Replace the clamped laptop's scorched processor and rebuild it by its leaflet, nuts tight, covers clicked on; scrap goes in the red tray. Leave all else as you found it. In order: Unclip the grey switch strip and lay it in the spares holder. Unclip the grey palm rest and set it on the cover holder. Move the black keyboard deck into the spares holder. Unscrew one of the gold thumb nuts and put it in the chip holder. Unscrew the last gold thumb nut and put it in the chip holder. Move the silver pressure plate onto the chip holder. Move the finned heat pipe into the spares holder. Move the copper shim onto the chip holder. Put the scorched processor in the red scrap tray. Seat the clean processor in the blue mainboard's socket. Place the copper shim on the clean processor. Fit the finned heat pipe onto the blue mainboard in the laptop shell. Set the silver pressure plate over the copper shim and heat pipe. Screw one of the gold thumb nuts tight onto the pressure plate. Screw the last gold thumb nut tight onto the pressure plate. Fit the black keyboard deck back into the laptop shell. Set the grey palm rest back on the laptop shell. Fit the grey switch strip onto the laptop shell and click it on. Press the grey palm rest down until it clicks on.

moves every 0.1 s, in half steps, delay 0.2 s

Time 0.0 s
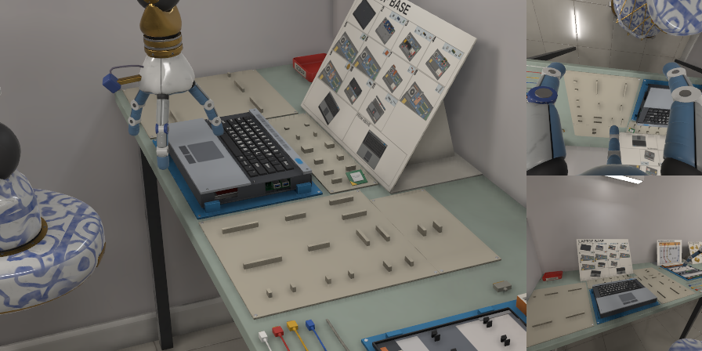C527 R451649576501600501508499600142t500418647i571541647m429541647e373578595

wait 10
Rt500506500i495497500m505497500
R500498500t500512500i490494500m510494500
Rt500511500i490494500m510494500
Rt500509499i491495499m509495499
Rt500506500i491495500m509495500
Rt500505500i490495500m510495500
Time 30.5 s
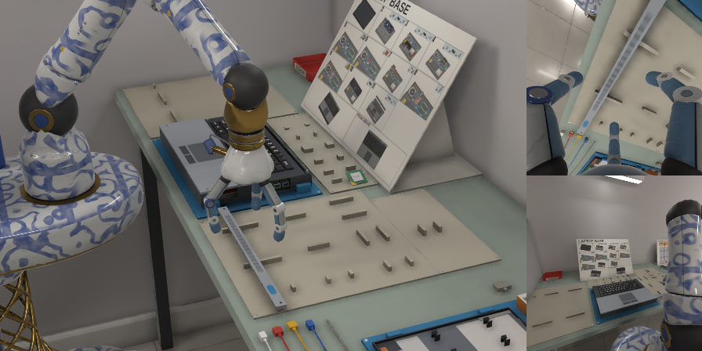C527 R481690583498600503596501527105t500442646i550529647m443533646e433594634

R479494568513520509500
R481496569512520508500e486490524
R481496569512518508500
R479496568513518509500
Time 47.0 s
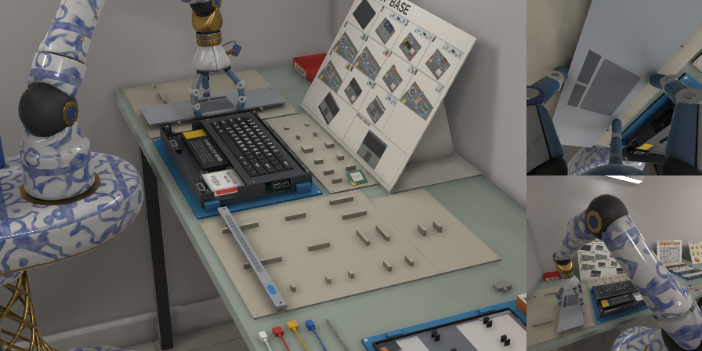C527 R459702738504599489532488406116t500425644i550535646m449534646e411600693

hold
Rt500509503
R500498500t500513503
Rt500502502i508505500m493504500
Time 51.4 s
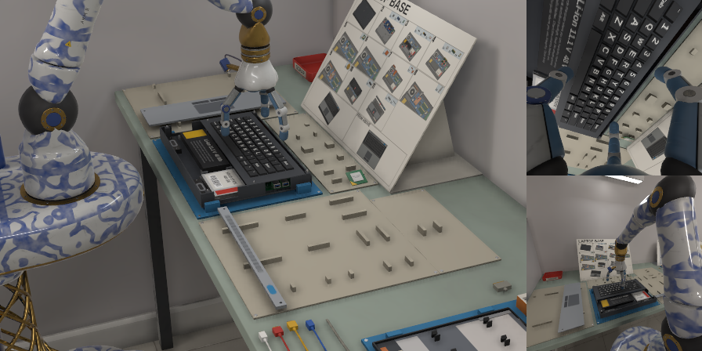C527 R485688675500600501596500529126t500429647i561535647m439535647e418586655

hold
R500500500
hold
hold
R499508497
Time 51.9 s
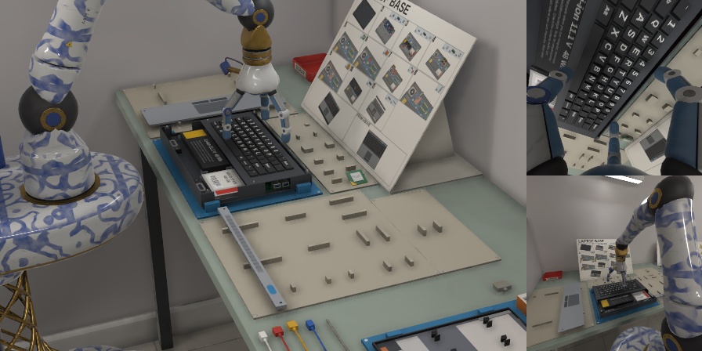C527 R486689674500600500594500533126t500429647i561535647m439535647e419586655

R499518497
R501522498
R500520500
R500516500
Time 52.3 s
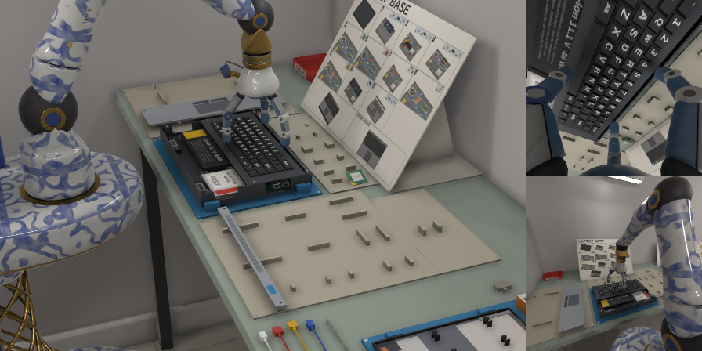C527 R486692673500600500595500533126t500429647i561535647m439535647e420587655

R500512500
R500506500
hold
hold
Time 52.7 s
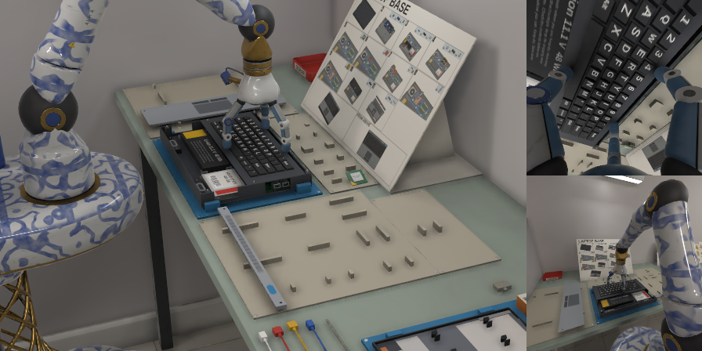C527 R486694673499600500595501533126t500428646i561535647m439535647e422588656

Rt500508500i496498500m504498500
Rt500513500i491495500m509495500
Rt500513500i490494500m510494500
Ri490494500m510494500
Rt500500501i490494500m510494500
Rt500495501i489494500m511494500
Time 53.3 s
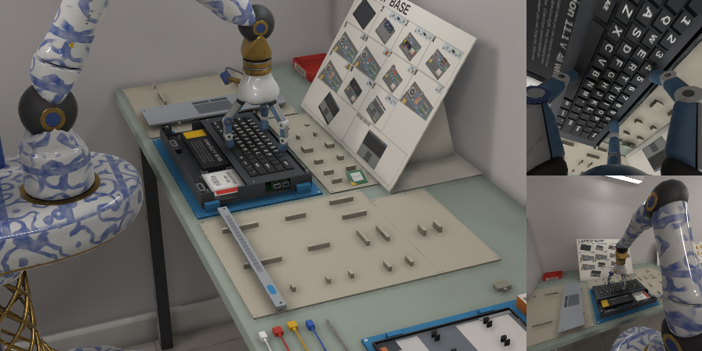C527 R486694673499600500595501533109t500437646i554531647m446531646e422588656

Rt500500501i498498500m503498500
Rt500508500i494496500m506496500
R498504499t500513500i489493499m510494499
Rt500513500m511493499
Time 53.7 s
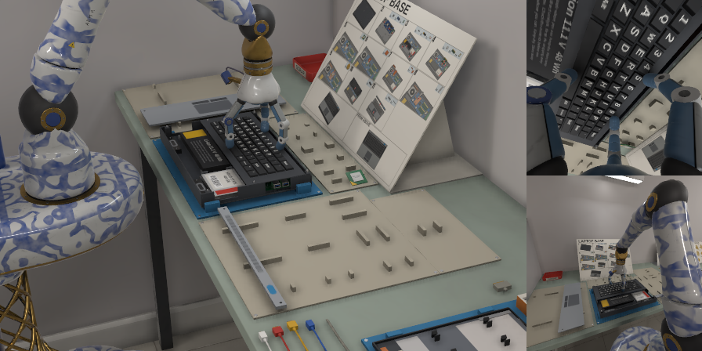C527 R486694673499600500595501533100t500435647i547528646m453527646e422588656

Rt500514500i489492499m511492499
Ri491491499
Rm507491500
hold
Ri493491500
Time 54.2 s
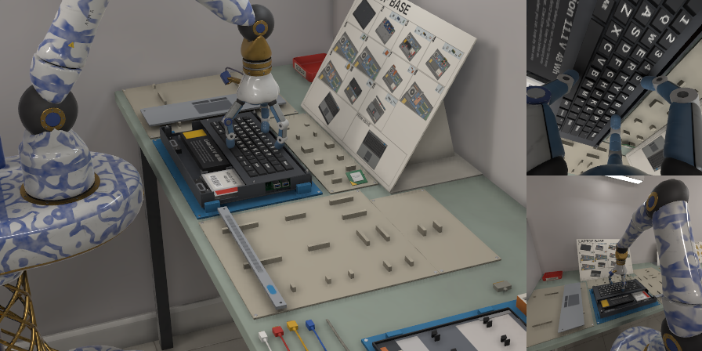C527 R486694673500600500595500533093t500436646i541527646m459527646e422587656

hold
R500500500i494490499m506491499
hold
R500500500
Ri495490499m505490499
R500498500
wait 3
Ri496489499m504490499
R500498500
R500496500
R500490500
R500482500
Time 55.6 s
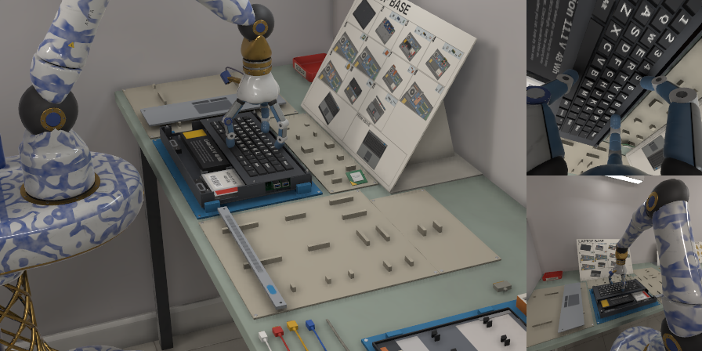C527 R486694673500600500595500533092t500436646i541527646m459527646e421587656

R502472487
R508460466t500515501i497490500m503490500
R514464440
R518482415
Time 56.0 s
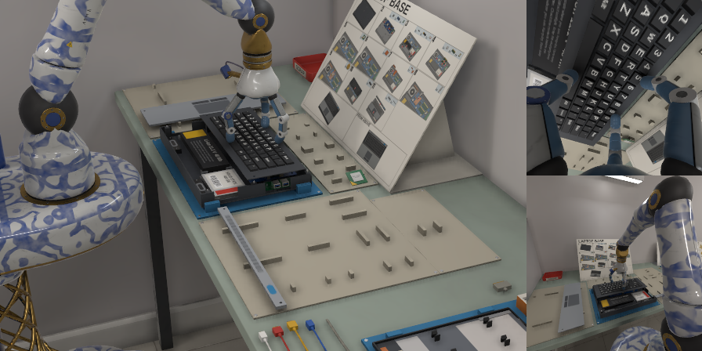C527 R486690672500600500594500533092t500436646i541527646m459527646e420587655

R523494402
R523498395
R523500395
R523500395
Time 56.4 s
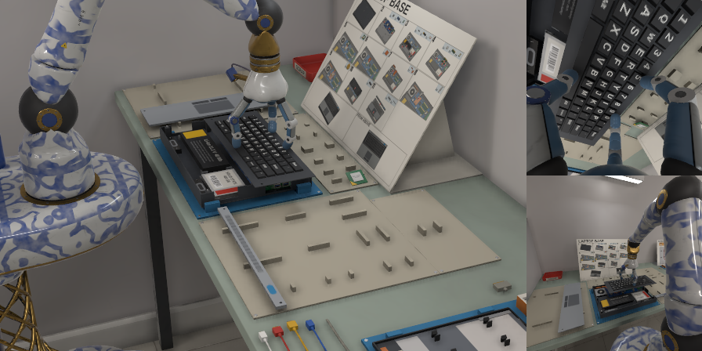C527 R491686653500600501594500533092t500436646i541526647m459526647e419586650

R523500395498502499500
R523500397
R523500397
R521498396
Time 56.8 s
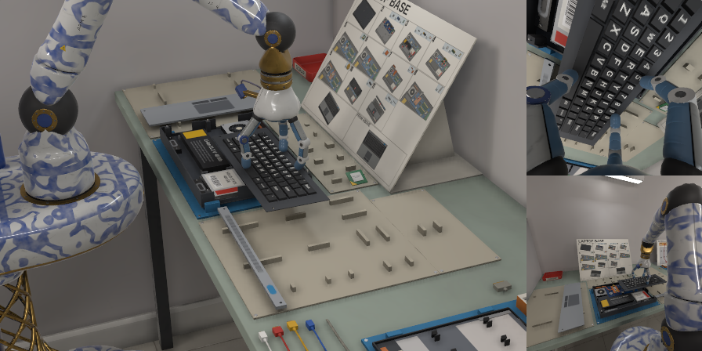C527 R495686634500600501595500533092t500436646i541526647m459526647e424588644

R523498397
R523500397
R523502397
R523500397
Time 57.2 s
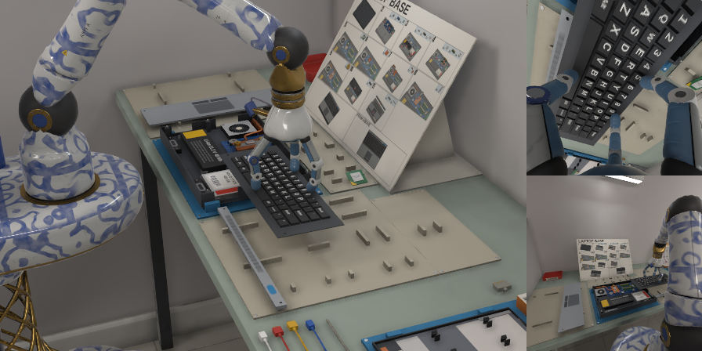C527 R501686609500600500595500532092t500436646i541526647m459526647e431592636

R519510409
R514532427
R509542455
R505538482
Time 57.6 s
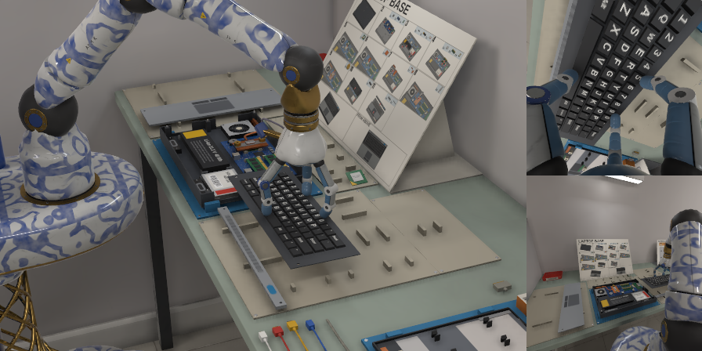C527 R505688588500600500595500532092t500436646i541526647m459526647e438599626

R501524498
R499510502500500500500
hold
R500498500
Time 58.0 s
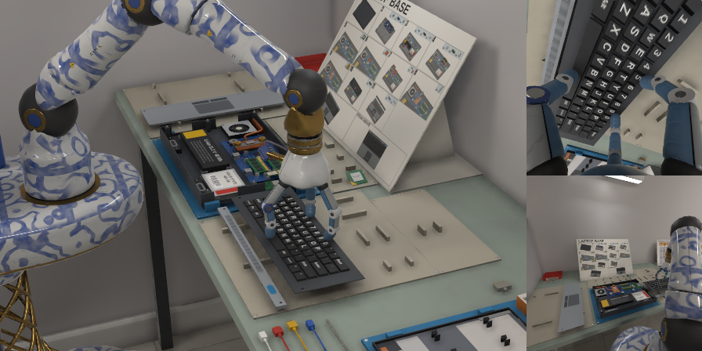C527 R506695584500600500595500532092t500436646i541526647m459526647e442603622

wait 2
R502512501
R504524502
R504526502
R501518503
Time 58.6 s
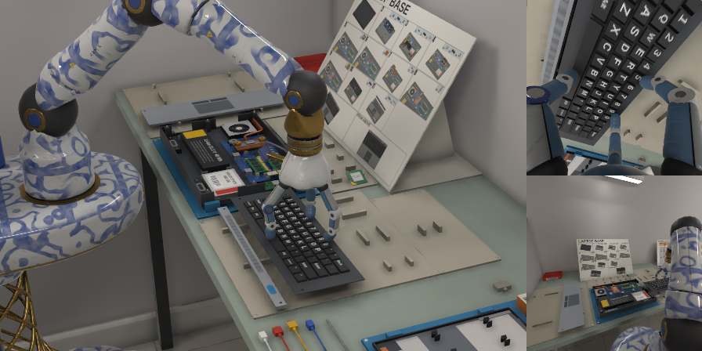C527 R506696584500600500595500532092t500436646i541526647m459526647e442604622

R499508502
R500502500
hold
hold
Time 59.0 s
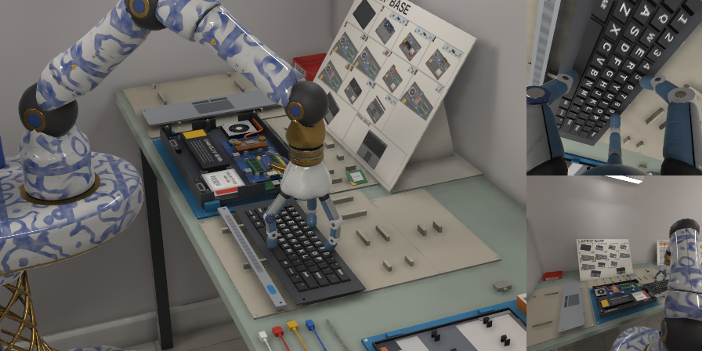C527 R507700584500600500595500532092t500436646i541526647m459526647e444605622

Rt500508501i498495500m501495500
Rt500501500i499500500m500500501
Rt500499500i501501500m499501500
Rt500498500i502501500m498501500
Rt500497500i503501500m497501500
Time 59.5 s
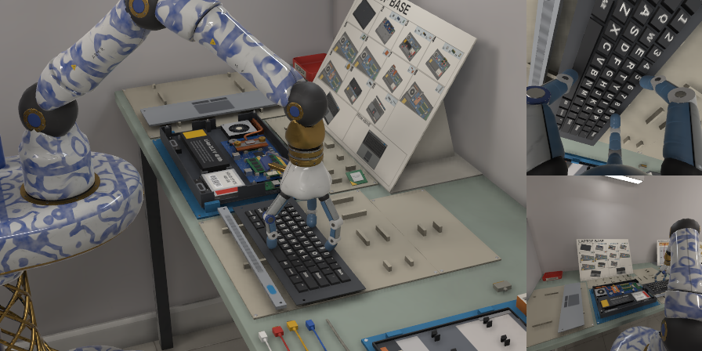C527 R507700584500600500595500532092t500435646i541526647m459526647e443605622

Rt500496500i503502500m497502500
Rt500493500i513506500m486506500
Rt500488499i518508499m479510498
Rt500487499m477510498
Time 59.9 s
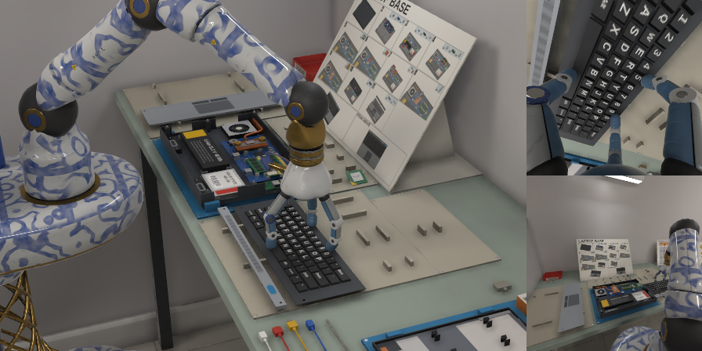C527 R507700584500600500595500532097t500433646i543528647m457528647e444605622

Rt500492499m489505499
Rt500502501i503501500m499500500
Rt500508501m504498500
Rt500509501m504498501
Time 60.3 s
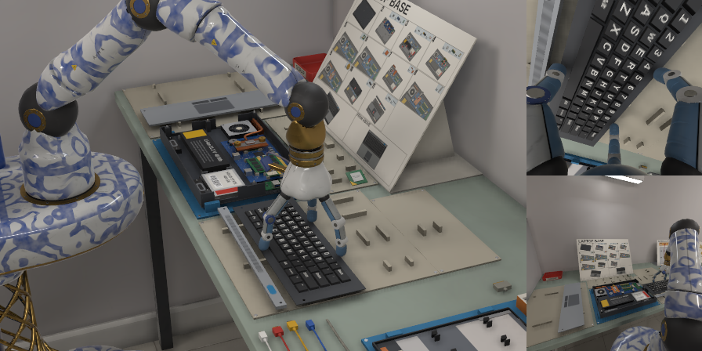C527 R507701584500600500595500532135t500419645i560535646m434538646e444606622

hold
Rt500504500
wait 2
Rt500502500
R502496501
R500488500t500502501
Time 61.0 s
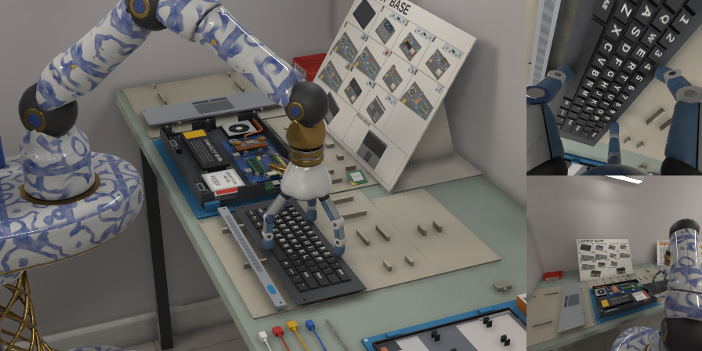C527 R507700584500600500595500532126t500429646i561535646m439535647e444606622

R500482500t500501501
R500482500t500499500
R500486500
hold
